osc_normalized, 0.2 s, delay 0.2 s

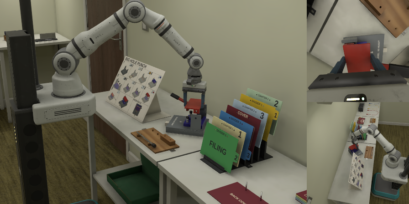R 622 -248 143, 0 0 -100, -73 68 0, 75. Base. Camera -389 -1879 850, 41 85 -34, 90 -43 0

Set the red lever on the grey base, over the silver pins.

[-0.002, 0.001, -0.028, 0.000, 0.000, 0.000, -0.16, 0.000, 0.000, 0.000]
